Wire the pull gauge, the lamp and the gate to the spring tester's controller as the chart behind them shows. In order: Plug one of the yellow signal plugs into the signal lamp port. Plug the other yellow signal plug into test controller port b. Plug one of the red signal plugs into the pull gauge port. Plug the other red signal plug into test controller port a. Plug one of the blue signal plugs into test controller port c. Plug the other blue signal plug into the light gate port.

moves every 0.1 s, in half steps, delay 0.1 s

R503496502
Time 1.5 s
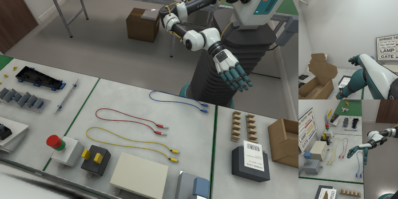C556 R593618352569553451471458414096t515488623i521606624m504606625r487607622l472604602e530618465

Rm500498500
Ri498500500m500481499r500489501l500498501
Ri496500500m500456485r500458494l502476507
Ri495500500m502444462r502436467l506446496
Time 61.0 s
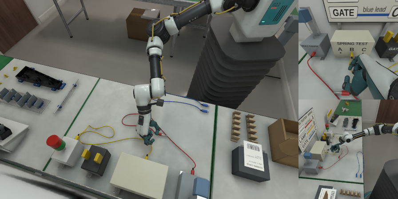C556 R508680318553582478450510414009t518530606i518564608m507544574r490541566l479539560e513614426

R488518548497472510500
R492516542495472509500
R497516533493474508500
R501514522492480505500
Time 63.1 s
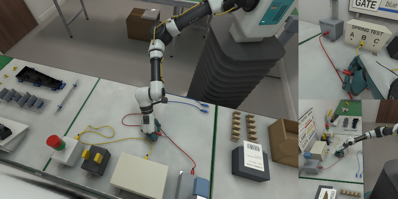C556 R513697328544589488473500404009t518530606i518564608m507544574r490541566l479539560e517622429

hold
hold
R503498499t500504500i500495500
hold
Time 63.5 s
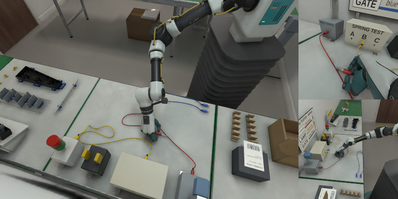C556 R513697328544589488473500404009t518530606i518564608m507544574r490541566l479539560e517622429

Ri501495500
Rt500503500i501495500
Ri501495500
Rt500500499i500498499
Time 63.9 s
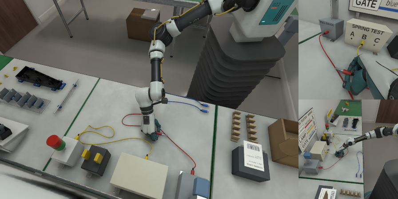C556 R513697328544589488473500404004t518532606i519559608m507544574r490541566l479539560e517622429

Rt500504498i500495497m500500499r500500498l500500498
Rt500508497i501492496m500500497r500500497l501500497
Rt501509496
Rm500500497r500500497l501501497
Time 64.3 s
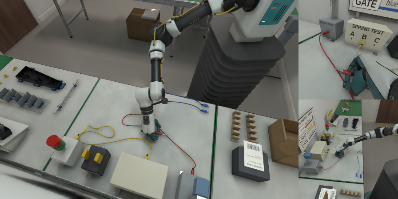C556 R513697328544589488473500404002t518533606i519557608m507544572r490541564l479539558e517622429

Rt500507497m500500497r500500497
Rt500506498i501494497m500500497l500500498
Rt500507497i501493497m500500497r500500497l500500498
Rt501508496i502492496m500500497l500500498
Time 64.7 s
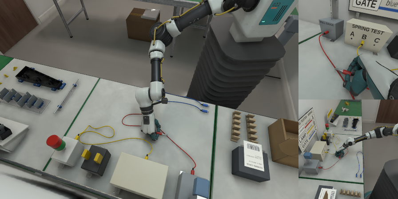C556 R513697328544589488473500404002t518534606i518557608m507544568r490540561l479539555e517622429

R503494499m500500497r500501497l500501498
R503488499m500500497l500501498
R504476498t500506498i500494497m500500497r500501498
R505464496500502500500t500504499i500496498m500501498r500501498l500501499
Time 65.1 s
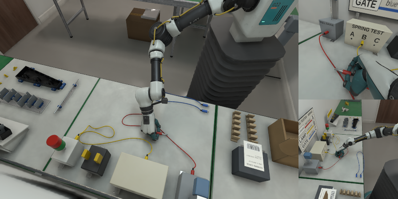C556 R513696328544589488473500404002t518534606i520557608m507544564r490541558l479540552e516621429

R506460494499510497500m500501500r499501499
R504462493499518495500r499501500
R505468491498524492500m500500502l500500501
R508472491498526492500
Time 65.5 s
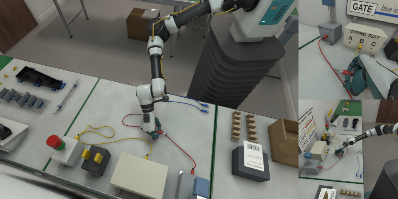C556 R513690326545588484466500406003t517533607i519557608m507545564r490542557l478541552e513615431

R508476491496528491500
R508478491495528492500
R508482491495528492500
R509482489497530494500
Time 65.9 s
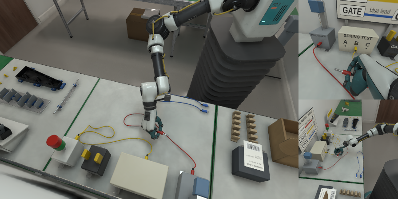C556 R514685324546585474450500413003t517533607i519557608m507545565r490542557l478541552e514616434

R510484487497534494500
R509484484496538495500
R510486483496546495500
R510486478498556496500
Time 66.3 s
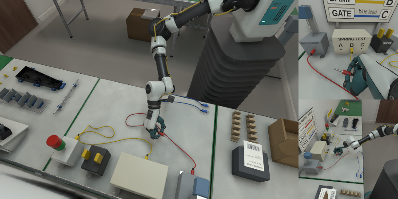C556 R515683321542583462432501427003t517533607i519557608m507545565r490542557l478541552e519623436

R512486472497566498500i500495498r500500501
R512490468500572500500t501506497i500494497
R511494465503574502500m500500499r500500499l501500499
R511500465508574502500t501507496i501493496m500500498
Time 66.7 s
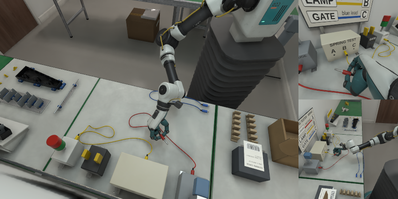C556 R516681316524582447408501461003t517533607i518557608m507545565r490542558l478541553e535641430

R511506465512572503500t501508496i501492496r500501498
R512512463517572503500t501509496i502492496
R510514464520566502500l500501499
R509518466521560501500
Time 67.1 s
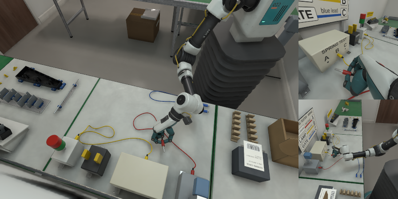C556 R516683309498586449400501507002t517534606i519557608m507545563r490543556l478541551e557652409

R505520473517544498500
R502518480511528497500
R501512491505514499500t501507496
Rt501505498i500495498m500500499
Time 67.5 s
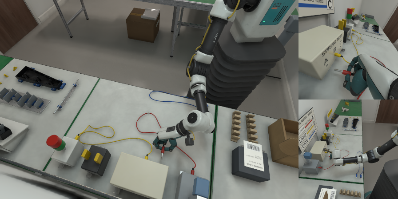C556 R516687305487591460405501532002t517534607i520557608m507545563r490543556l478542551e565649394

R502498501t501504498i500496498m499500500l500499501
Rm500500501r500500501
Rm500500502l501499501
R501496498r500499501l501500501
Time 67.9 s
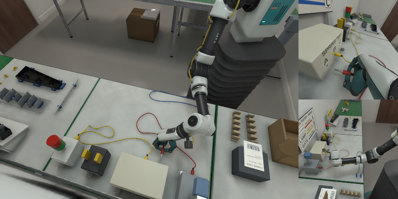C556 R516687304486591460406500534002t518534607i519557609m506545563r490543556l478541551e565649394

R500496493
R496494486499502502500
R495494481496504502500
R493494480496506502500
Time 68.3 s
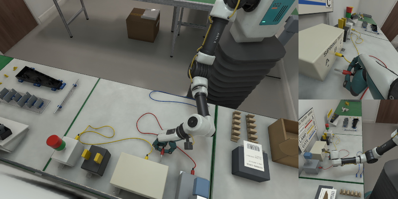C556 R516687302485591460406500534002t518534607i519557609m507545565r490542557l478541552e566648391

R494496483
R496496484
R498496487
R498496487
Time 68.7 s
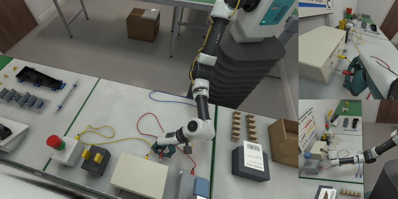C556 R514687299484590459407500536002t518534607i519557609m507545565r490542557l478541552e566646388

R498496492
R500496493
hold
hold
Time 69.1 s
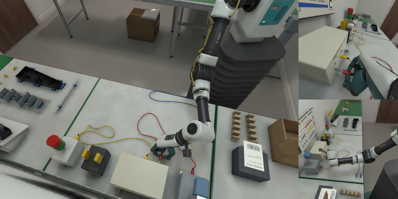C556 R514687297484590459407500536002t518534607i519557609m507545565r490542557l478541552e567645385

R501496503
hold
hold
hold
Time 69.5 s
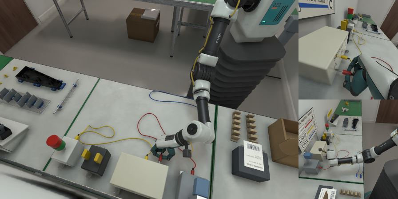C556 R514687297484590459407500536002t518534607i519557609m507545565r490542557l478541552e567644385

R500496493t501505498i501494497m500499501r500500501l500500501
R496496484t501509496i501491495
R496494479t502512494i502488493m500500499
R497496485r500501499l500500499
R501494487t503514493i502486492m500501498r500501498
